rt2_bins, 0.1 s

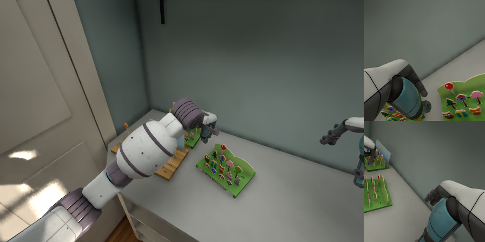R 546 -391 323, 0 0 -100, 100 0 0, 119, tips 21 -14 152, 30 130 154, 6 130 155. L 743 -30 177, 12 -6 -99, -91 40 -14, 3, tips 22 -41 153, 24 -75 155, 8 -54 92. Base. Head 7 37. Camera 187 11 684, 79 10 -61, 13 -99 0

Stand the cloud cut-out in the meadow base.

0 128 128 128 128 128 128 0 128 128 128 128 128 128 128 128 128 126 146 132 127 127 134 250 128 128 128 128 128 128 128 128 128 128 128 128 128 128
